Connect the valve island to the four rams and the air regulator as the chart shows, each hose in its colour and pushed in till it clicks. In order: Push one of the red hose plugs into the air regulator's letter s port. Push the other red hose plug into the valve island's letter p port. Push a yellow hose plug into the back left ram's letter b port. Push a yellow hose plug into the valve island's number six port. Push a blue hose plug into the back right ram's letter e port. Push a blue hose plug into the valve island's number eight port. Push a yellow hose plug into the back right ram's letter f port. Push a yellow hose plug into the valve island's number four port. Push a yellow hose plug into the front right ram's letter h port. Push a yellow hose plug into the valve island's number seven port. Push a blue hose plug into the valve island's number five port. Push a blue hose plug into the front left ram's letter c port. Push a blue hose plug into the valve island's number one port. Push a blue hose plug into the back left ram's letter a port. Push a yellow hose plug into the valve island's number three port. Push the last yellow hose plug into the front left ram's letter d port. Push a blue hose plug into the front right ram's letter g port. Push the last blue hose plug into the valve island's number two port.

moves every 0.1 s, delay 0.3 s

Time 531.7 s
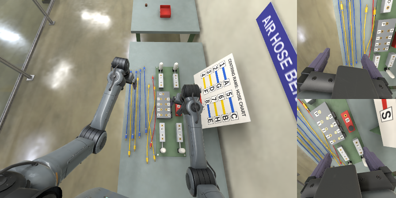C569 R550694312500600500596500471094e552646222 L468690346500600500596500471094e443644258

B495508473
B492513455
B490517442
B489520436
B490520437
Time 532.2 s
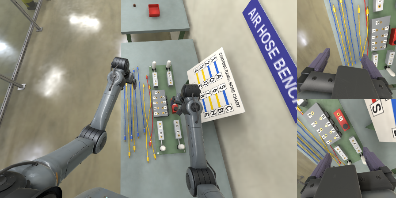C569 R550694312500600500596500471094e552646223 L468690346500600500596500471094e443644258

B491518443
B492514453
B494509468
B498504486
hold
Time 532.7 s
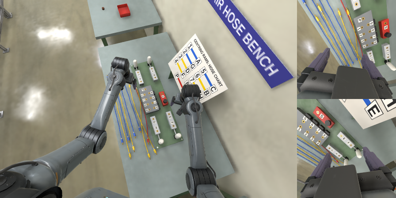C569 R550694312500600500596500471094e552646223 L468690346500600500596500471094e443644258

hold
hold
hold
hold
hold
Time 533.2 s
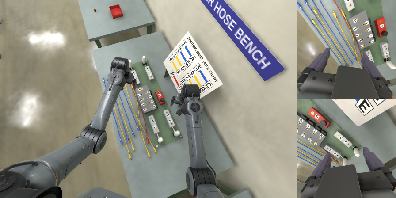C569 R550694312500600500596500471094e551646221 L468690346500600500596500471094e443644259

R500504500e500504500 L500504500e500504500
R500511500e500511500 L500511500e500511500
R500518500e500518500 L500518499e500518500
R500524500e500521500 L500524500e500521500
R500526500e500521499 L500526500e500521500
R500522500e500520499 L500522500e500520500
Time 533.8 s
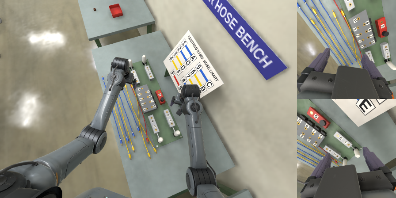C569 R550694312500600500596500471094e551645221 L468690346500600500596500471094e443643259

R500520500e500520500 L500520500e500520500
R500519500e500520500 L500519500e500520500
R500519500e500520500 L500519500e500520500
R500519500e500520500 L500519500e500520500
R500515500e500520500 L500516500e500520500
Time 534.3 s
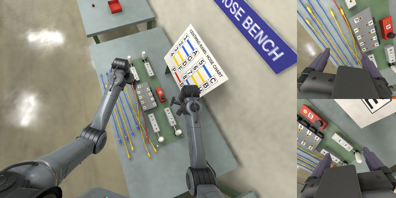C569 R550696312500600500596500471094e551645221 L468692346500600500596500471094e443643259

R500508500e500514500 L500508500e500514501
R500502500
hold
hold
hold
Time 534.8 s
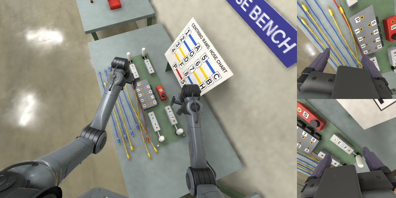C569 R550694312500600500596500471094e551646221 L468690346500600500596500471094e443644259

R496500495500500500460 L500503500500505500460
R492500490501500500460 L500505500500510500460
R489501485501500500460 L499507499500514500460
R487501481 L500509499500517500500
R485502480 L500510500500518500500
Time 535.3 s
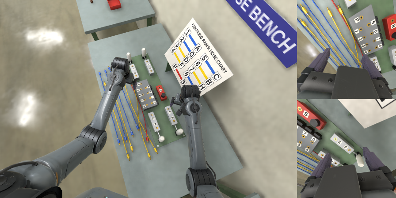C569 R549694310500600500596500471094e551646220 L468691346500600500594500466094e443644259

R484503479501500499460 L500510501500518500460
R483503478501500499460 L500510501500518500460
R483504477501500500466 L500510500500518500464
R483505478 L500510501500518500500
R483506477501499500500 L501510501500518500500
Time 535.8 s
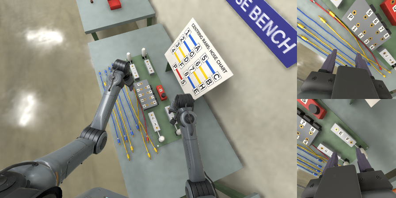C569 R541695300501600502596500471054e551650210 L468696346500600500578500437054e444645259

R483507477501498500500 L501510501500518500500
R483507477501497500500 L500511500500518500500
R483507477501495500500 L500511500500518500500
R483508476500494500500 L501510501500518500500
R483509476500493500500 L501510501500518501500
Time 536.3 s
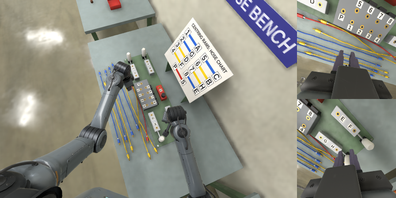C569 R532698287501600504596500473020e552652198 L468701346500600500552500414020e443644260

R483509477501493500500 L500510501500518502500
R484510478501493500500 L500510501499517504500
R484510478501493500500 L502509501499517504500
R485510479501493500500 L501509501500518504500
R485510479501493500500 L501509501500518505500
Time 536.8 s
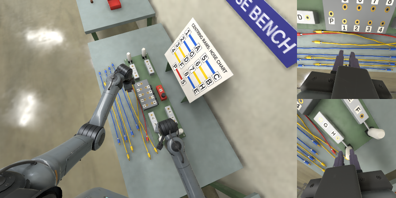C569 R522702274501600506599500485020e555652188 L468707347497600500519500402020e442643262

R485510479501493500500 L501509501500517505500
R486510481501493500500 L501508502501517505500
R486511481501493501500 L502508501501517504500
R487511482501493501500 L501508501501518504500
R488511483501493500500 L502508501502518504500
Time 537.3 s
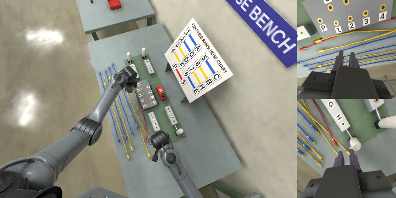C569 R514708262501600508600500498020e561652181 L469712347488599502486500401020e439641267

R489511484500493500500 L501508501502517505500
R489511485500493500500 L502507501502517504500
R490511486501493500500 L501507501502518504500
R491511488501492501500 L501507501503518504500
R492511488501492501500 L502506501503517504500
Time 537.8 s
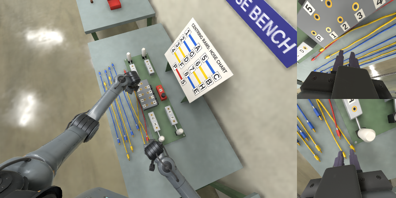C569 R507714253499600510599500512020e566651179 L470717348481598510454500411020e435639270

R492511489501493500500 L502506501503517503500
R494511492501493500500 L502505501504517503500
R495511493501493501500 L501504501504517503500
R496510494501493501500 L501504500503517502500
R497509496501494500500 L501503501503516502500
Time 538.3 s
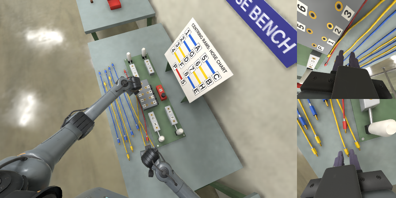C569 R502720246497599512597500526020e570650180 L471720348479595522427500432020e430637272

R499507498501495500500 L501502501503513502500
R500505499500496501500 L501502501503510501500
R500504499500497500500 L501502499502507500500
hold
L500500500500501500500
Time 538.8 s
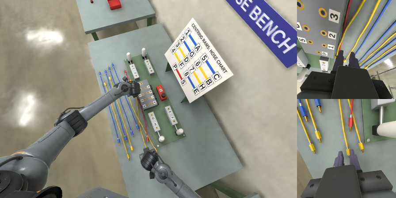C569 R501725244495599513593500537020e572650181 L471722349483592534410500456020e423636274

hold
hold
R501508499 L499500500
R502517499
R502520498
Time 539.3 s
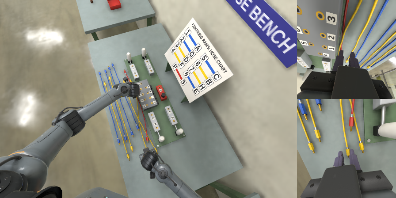C569 R501726244495599513592500538020e572650181 L472722349485592536408500460020e421635274

R502519498
R503516498
R502511497
R501508498
R500506499
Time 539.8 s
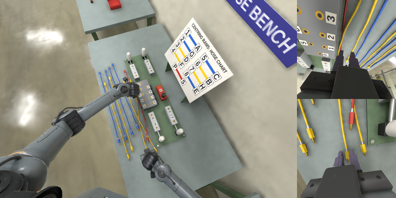C569 R502735243495599513592500538020e571650182 L471722349484592536408500460020e421635274

R499505500
R500504500
hold
R500500500
R499500500500500500480
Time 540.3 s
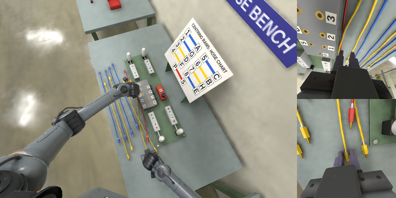C569 R502739242495599513592500538020e571650183 L471722349484592536408500460020e421635274

hold
R500500500
hold
hold
hold
hold
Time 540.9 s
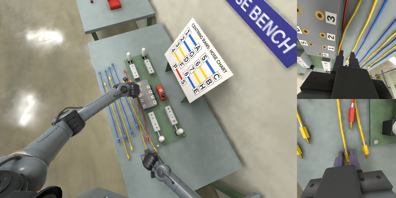C569 R502739242495599513592500538016e570650183 L471722349484592536408500460020e421635274

hold
R501498495
R503496490500501500500
R505496483500502500500
R506496478500503500500
R505496472
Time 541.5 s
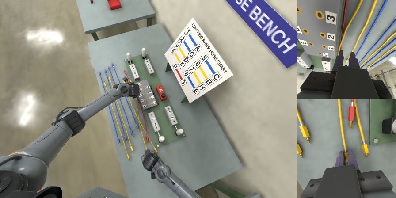C569 R502738241495599513592500538014e571650182 L471722349484592536408500460020e421635274

R504498468500502500500e517493493
R503499466500503500500e517493495
R503499466
R502500466500502500500
R501501466500503500500
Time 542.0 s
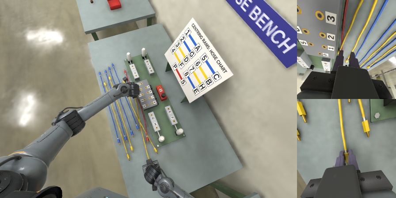C569 R505737227496599513594500534014e579647178 L471722349484592536408500460020e421635274

R501502470
R501502475500502500500
R501503482
R500504487499501500500
R500504492499501500500
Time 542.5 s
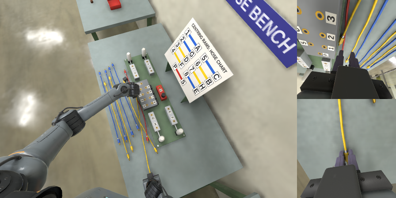C569 R506737209496599514595500530014e584645175 L471722349484592536408500460020e421635274

R500503495500501500500
R500502497
hold
hold
hold
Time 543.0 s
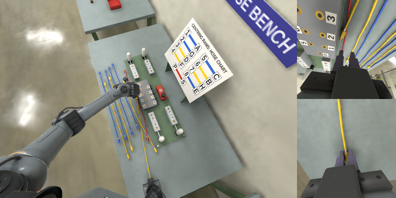C569 R506739204496599513596500528014e584644174 L471722349484592536408500460020e421635274

L503502492500502498493
L505505484500504495500
L507508476500507491500
R500500500 L509510474501509488500
L510512476502510488500
L510513481502510488500
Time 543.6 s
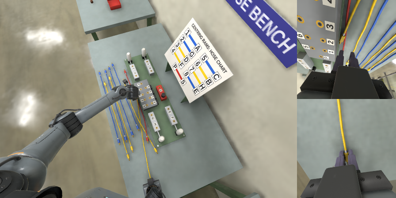C569 R506739204496599513596500528014e584645173 L473724344491593536407505464013e418636272

L509513488501508489500
L506512493501506492500
L506511498
L505512501
L504510504
